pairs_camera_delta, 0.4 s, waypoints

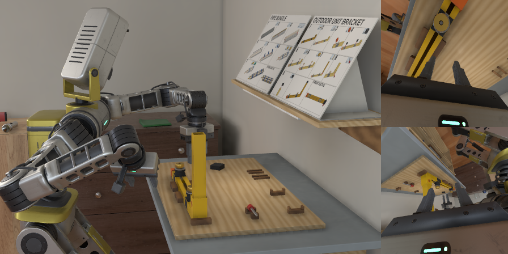R -123 143 1442, 13 53 84, -99 -2 17, 51. L 22 111 1926, 0 98 21, 86 -11 50, 43. Base. Camera 1431, -1 -98 -21

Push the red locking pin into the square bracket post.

R: position x=+0 y=+0 z=+0 rotation rx=+0.0 ry=-0.1 rz=+0.0 | L: position x=+0 y=+0 z=+0 rotation rx=+0.0 ry=+0.0 rz=-0.1 | base forward=-14 left=+1 turn_left=-6.9
